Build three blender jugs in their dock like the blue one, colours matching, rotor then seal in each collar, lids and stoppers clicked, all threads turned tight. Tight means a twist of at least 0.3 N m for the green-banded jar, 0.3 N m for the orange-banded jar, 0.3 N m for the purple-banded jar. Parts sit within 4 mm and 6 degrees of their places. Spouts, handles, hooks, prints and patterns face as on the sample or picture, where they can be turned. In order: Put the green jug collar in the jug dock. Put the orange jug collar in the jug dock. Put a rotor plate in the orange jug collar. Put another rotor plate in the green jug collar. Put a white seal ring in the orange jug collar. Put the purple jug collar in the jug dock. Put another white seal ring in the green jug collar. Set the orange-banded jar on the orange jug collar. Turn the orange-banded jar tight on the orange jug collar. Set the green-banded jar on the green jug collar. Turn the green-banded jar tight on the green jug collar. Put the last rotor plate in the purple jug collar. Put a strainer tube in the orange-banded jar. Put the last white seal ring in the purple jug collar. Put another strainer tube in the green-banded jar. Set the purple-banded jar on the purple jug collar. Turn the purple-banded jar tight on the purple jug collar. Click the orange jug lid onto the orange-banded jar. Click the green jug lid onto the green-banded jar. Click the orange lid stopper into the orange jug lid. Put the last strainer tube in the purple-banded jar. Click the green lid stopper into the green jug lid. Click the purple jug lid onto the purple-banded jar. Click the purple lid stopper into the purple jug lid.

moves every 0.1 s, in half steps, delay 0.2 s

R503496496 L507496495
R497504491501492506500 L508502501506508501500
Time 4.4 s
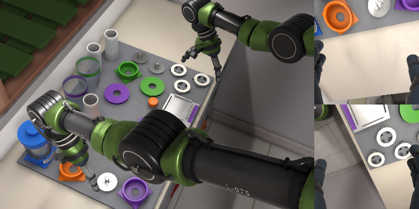C553 R562731468500600500424500565126t500425646i512574647m488574647e603646418 L466732364500600500576500435126t500575645i512426647m488426647e514634329

R486512484502478514500 L510514514514522504500
R472524469502458525500 L520528527525542506500
R460530455505438533500 L528538541535562510500
R458532443505422535500 L540540541537578510500
R466528434507416533500 L547536538537586512500
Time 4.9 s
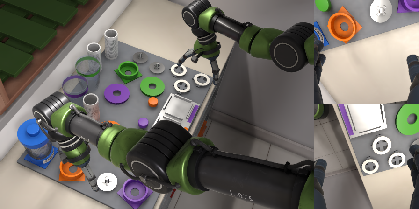C553 R557735464487599500413489547126t500425646i512574647m488574647e606653411 L468736369499599513560511421126t500575645i512426647m488426647e521644326

R475520429507412530500 L554528527531588511500
R487514427508412526500 L560522516526588512500
R498508425509410522500 L568514505522590514500
R508502424511410518500 L572506491518590515500
R520496426514408512500 L574498479511592518500
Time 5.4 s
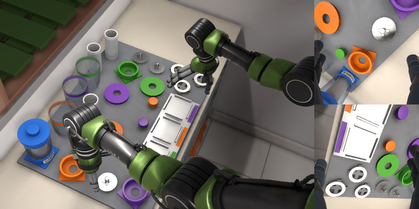C553 R551740447468594488409466476126t500425646i512574647m488574647e616666395 L481743375509593535490536407126t500575645i512426647m488426647e538661316

R530490428517408507500 L574492467507590519500
R539486431518410503500 L572486455501590520500
R546482436520410499500 L570478444497590522500
R555474444523410496500 L565468433490590525500
R562468451526412490500 L560460426487588528500
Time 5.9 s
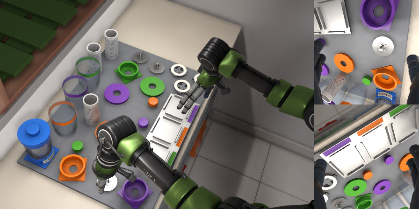C553 R558738433475595480443469424126t500425646i512574647m488574647e631674379 L496741368517594529433533434126t500575645i512426647m488426647e558672301

R567460458530414487500 L553450419481586529500
R570452465533416483500 L548442412479584533500
R563452473531426485500 L537440419477574531500
R551458484527442486500 L527448433480558525500
R534472491518464491500 L515464458485536516500
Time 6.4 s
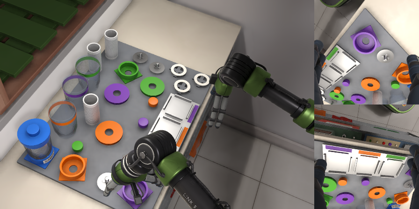C553 R572729424495600493502493400126t500425646i512574647m488574647e649676366 L507730349507600507401507488126t500575645i512426647m488426647e576676282

R516486499 L505482479
hold
hold
R500498498500500500500
hold
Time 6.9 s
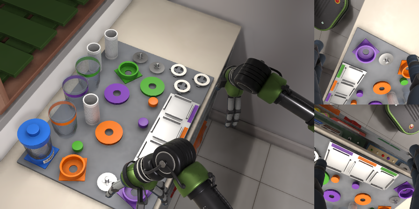C553 R576726424500600500517500402126t500425646i512574647m488574647e654676363 L508725344500600500400500503126t500575645i512426647m488426647e581676277

R503498496
hold
R503500496 L505498497
R503498496
hold
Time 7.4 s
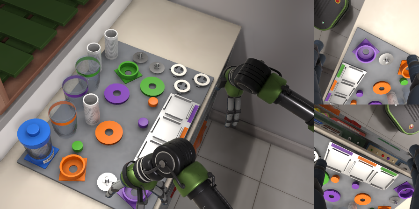C553 R577726424500600500518500402126t500425646i512574647m488574647e654676363 L508725344500600500400500503126t500575645i512426647m488426647e581676277

hold
hold
B502498502
B506491506
R502500500 B513481512
B520471519
